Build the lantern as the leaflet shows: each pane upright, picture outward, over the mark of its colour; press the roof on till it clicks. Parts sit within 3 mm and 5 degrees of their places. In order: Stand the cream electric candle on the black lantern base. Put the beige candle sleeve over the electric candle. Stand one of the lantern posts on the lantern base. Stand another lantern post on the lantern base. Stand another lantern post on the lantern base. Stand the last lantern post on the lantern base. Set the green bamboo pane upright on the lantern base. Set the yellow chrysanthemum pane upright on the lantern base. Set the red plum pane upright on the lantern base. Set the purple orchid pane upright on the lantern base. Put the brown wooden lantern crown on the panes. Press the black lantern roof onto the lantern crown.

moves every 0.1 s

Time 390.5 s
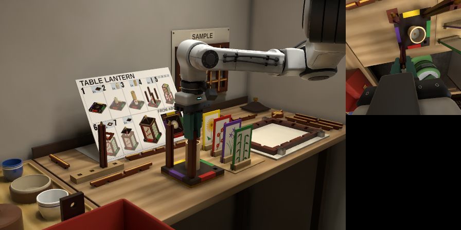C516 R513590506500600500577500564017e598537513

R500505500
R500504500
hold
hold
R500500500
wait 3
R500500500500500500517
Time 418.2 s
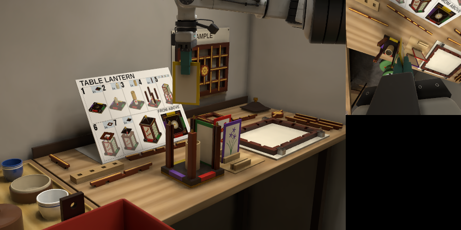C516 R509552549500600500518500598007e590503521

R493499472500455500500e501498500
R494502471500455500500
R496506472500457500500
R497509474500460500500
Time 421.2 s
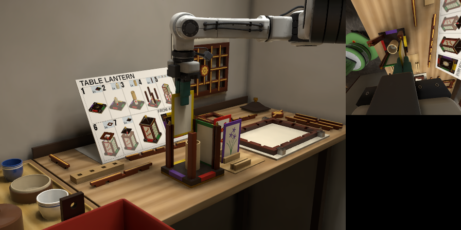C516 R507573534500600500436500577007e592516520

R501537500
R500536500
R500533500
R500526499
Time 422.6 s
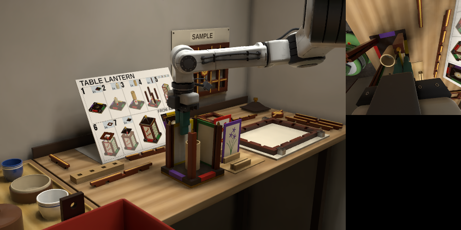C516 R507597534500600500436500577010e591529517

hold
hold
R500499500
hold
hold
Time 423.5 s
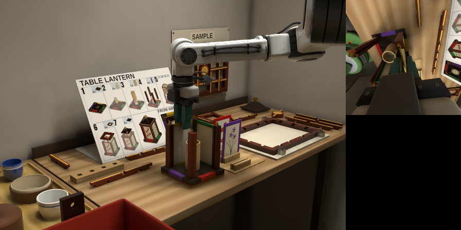C516 R507591534500600501436500577024e591525518

R503457503
R515463513
R528472524500500500503
R539486534
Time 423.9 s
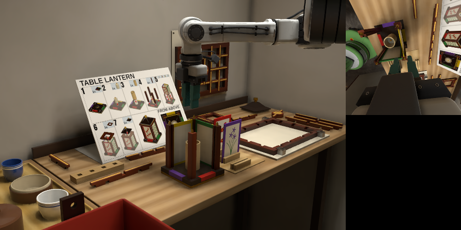C516 R515575541500600501436499577024e597517519

R544497539e530494492
R545505541e526497492
R544508540500500500504e523498492
R541512536
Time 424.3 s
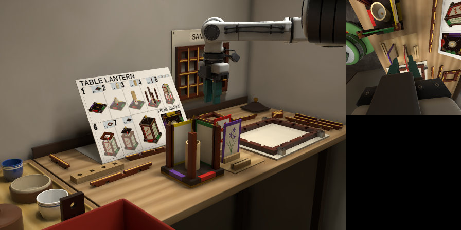C516 R532577555500600500436500577028e608515515

R536515531
R523518520
R512519510
R503512504
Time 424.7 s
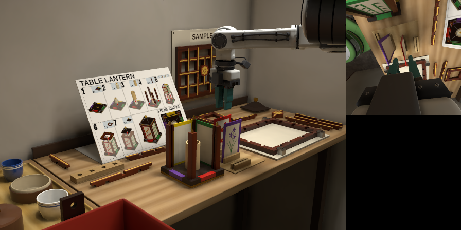C516 R543585565500600500436500577028e611519513

R501505501
hold
hold
hold
R498510501500498500500
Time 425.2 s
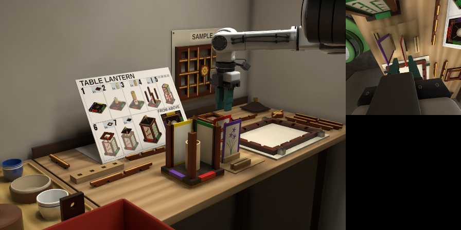C516 R543586565500600501436500577028e611519513

R496521502499496500500
R497527502
R499526501
R500524500e498511497
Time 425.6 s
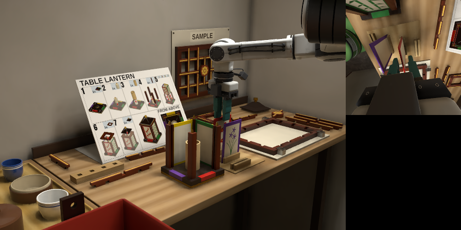C516 R542596566500600500434500575028e609525513

R500521500e498508498
R500512500
hold
hold
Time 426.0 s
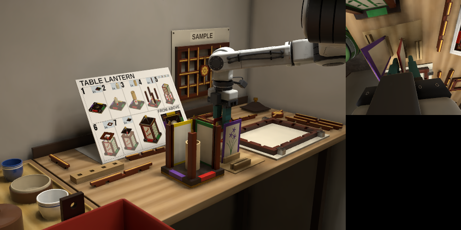C516 R542601566500600500434500575028e608527513

R500500500500500500473
hold
hold
R500499499
hold
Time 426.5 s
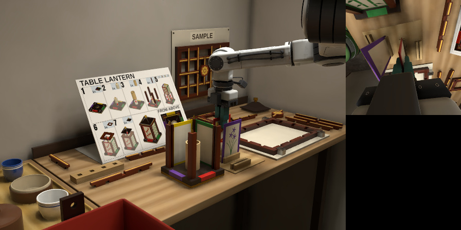C516 R542601566500600500434500575007e608527513

hold
hold
hold
R500487500
R500473500
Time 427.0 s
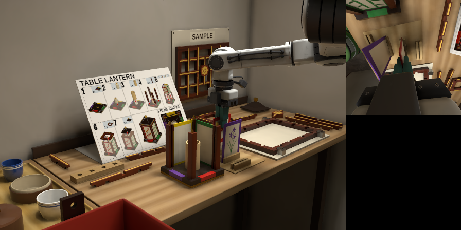C516 R542601565500600500434500575007e608527513

R500461498
R499456495e508476502
R497452491500500500500e508473502
R495451486e509474500
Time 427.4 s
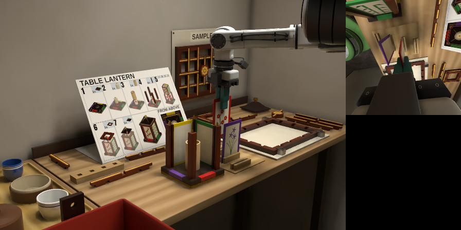C516 R541584564500600500434500575007e611517514

R493451480e507475500
R492452475e506474500
R489455469500501500500e506477499
R487458462
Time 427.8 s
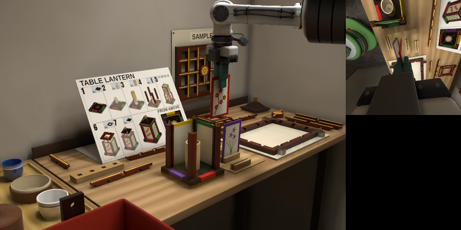C516 R537562553500600501434499575007e614507514

R484465454499501500500e502480500
R482474448499501500500
R480485446
R480497447499501500500e491496504
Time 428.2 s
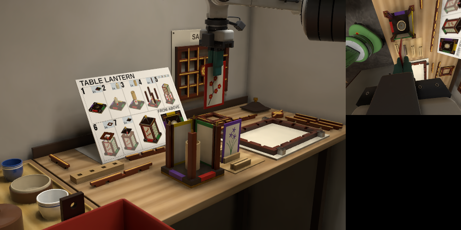C516 R530550533500600501435499576007e614500514

R482507452e492500504
R486514459499501501500
R490518472
R494516484
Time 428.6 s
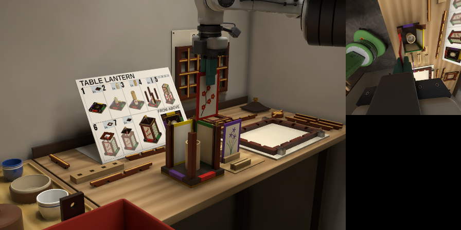C516 R524555516500600500436499577007e610502515

R497511492500500500500
hold
hold
hold
R500501500
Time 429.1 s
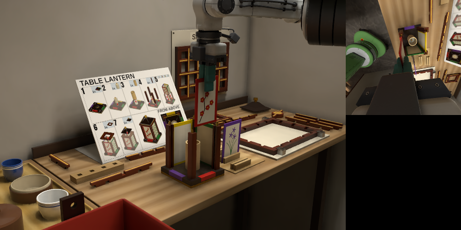C516 R523558514500600500436499577007e609504516

R500503500
R499504500
R499504500500501500500
R500505500
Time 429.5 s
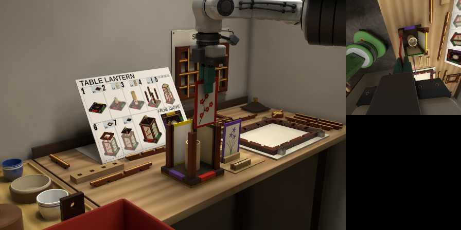C516 R523559514500600500436499577007e609505516

R500505500
R500504500
R500504500
R500505500
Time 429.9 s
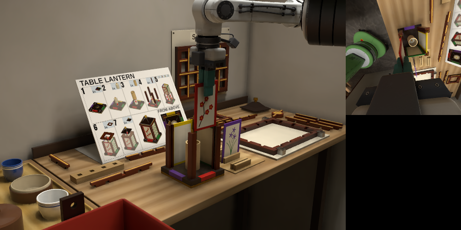C516 R523561514500600500437499577007e609507516

R500505500
R500503500
R500501500
hold
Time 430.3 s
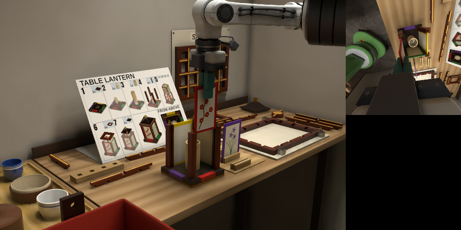C516 R523563514500600500437499577007e609508516

hold
R500510500
R500522500
R500531500
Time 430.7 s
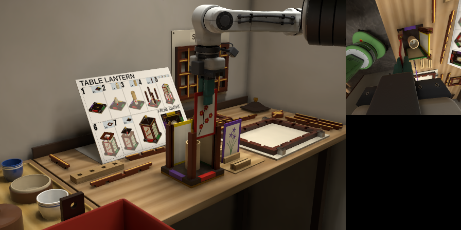C516 R523569514500600500437499577007e609511516

R500535500
R500536500
R500536500e500519497
R500536500
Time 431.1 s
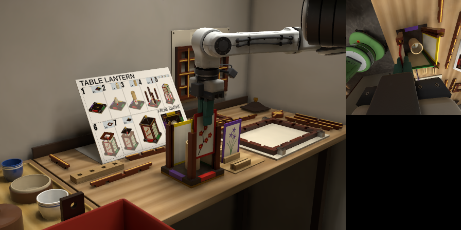C516 R523585514500600500437500577007e609520514

R500534500
R500526500
R500518499
R501511500
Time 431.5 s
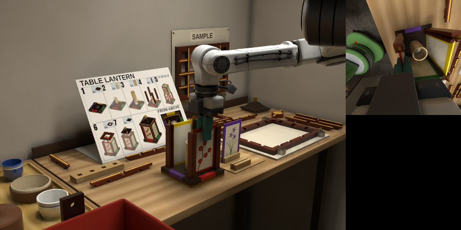C516 R523595514500600500437499577007e608527513

R500508500
R500504500
hold
hold
R500501500500500500517
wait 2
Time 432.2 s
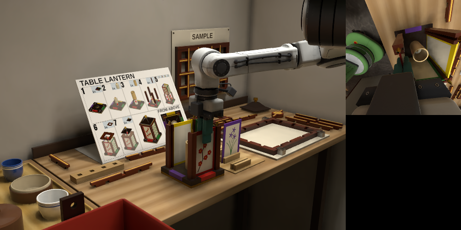C516 R522596514499600500437499577007e608528513

hold
hold
hold
R501499500
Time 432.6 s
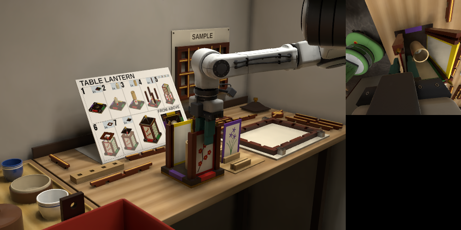C516 R522597514499600500437499577024e608528513

hold
hold
hold
R500487500
R500473500
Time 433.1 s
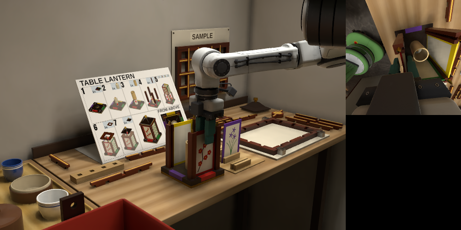C516 R523595514499600500437499577024e608527513

R500462500
R502459503
R510463514
R520472528500499500503
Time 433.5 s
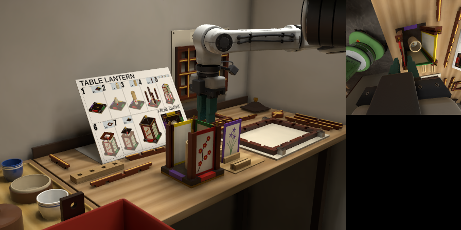C516 R524579517499600501436499577024e611518514

R529486540e524483491
R533497546499499499500
R534505549
R533509547500499500503
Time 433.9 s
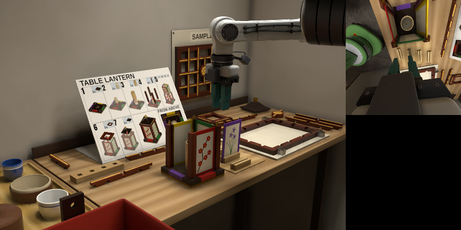C516 R536576532500600500435500576027e620513510

R531513543
R527516537500499500500
R517518524e502506498
R508519511e500506499
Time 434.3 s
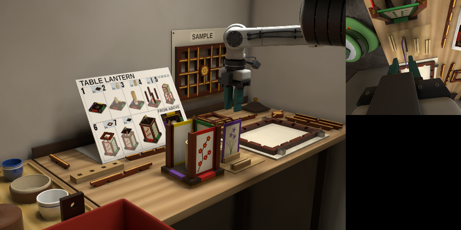C516 R548583550499600499434500575028e623516508

R503512503
R500504501501500500500
hold
hold
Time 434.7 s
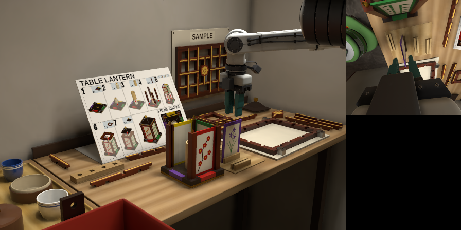C516 R549586551500600500434500575028e623517508

hold
R498510500
R496521501500499500500
R497526501
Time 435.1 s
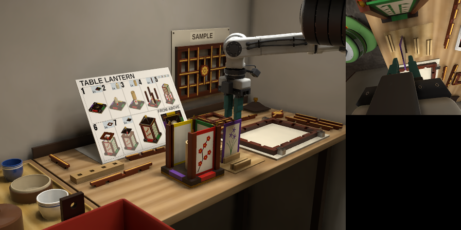C516 R548590551500600500434500575028e622520508

R499526500
R500524500
R500520500
R500511500
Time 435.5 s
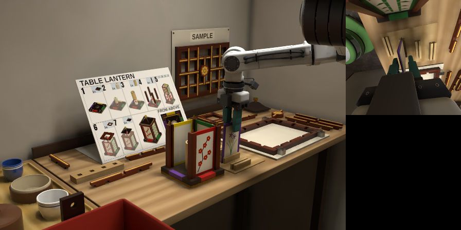C516 R548599551500600500434500575028e620526507

R500504500
hold
R500500500500500499472
hold
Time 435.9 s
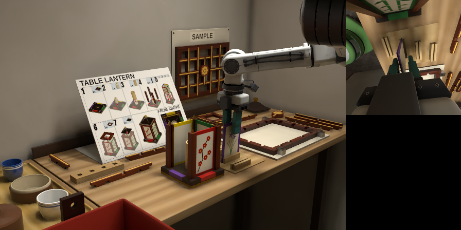C516 R548601551500600500434500575028e620527507

hold
hold
hold
hold
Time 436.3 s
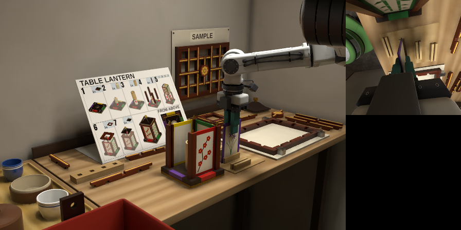C516 R548601551501600500434501575009e620527507

hold
hold
hold
hold
R500487500
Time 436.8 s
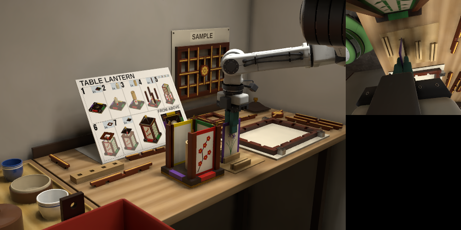C516 R548601551501600500434501575007e620527507

R500474500
R501463500e506477502
R500458499500501500500e505473503
R496454496500504501500e503475503
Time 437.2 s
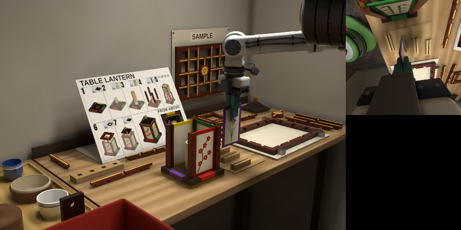C516 R548585551500600500435500576007e622518508

R493454493500507500500e501476503
R489453491500512500500e498475504
R485453488499516500500e495476505
R481454484499521500500e492476506
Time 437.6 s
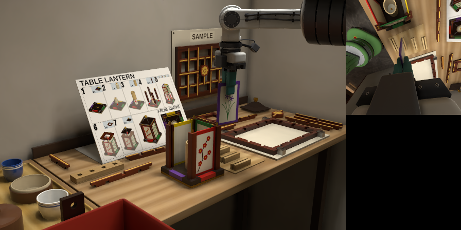C516 R543565547500600500451500587007e621508510

R476456479500526500500
R470460474500532500500e482474509
R465466471499537500500e478475510
R462476468499542501500e473481511
